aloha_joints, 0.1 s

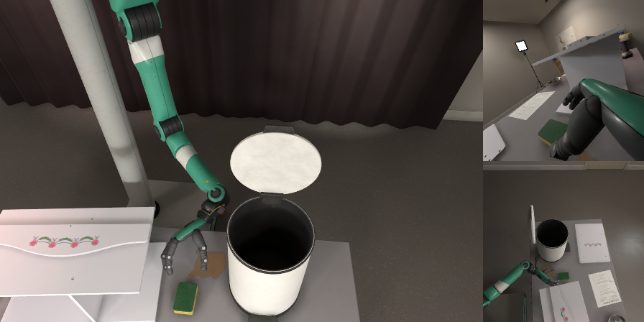R joints 49 4 80 -70 -70 149, 285 -561 90, 14 -82 -56, -95 -27 16, 91, tips 22 2 153, 30 113 154, 6 114 154. Camera 514 -1057 1164, -6 68 -73, 100 9 0
[0.853, 0.077, 1.388, -1.225, -1.215, 2.601, 0.77, 0.022, 0.002, 0.153, 0.030, 0.113, 0.154, 0.006, 0.114, 0.154]

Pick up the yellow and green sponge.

[0.874, 0.114, 1.306, -1.242, -1.180, 2.639, 0.67, 0.022, 0.010, 0.154, 0.030, 0.107, 0.155, 0.006, 0.111, 0.154]
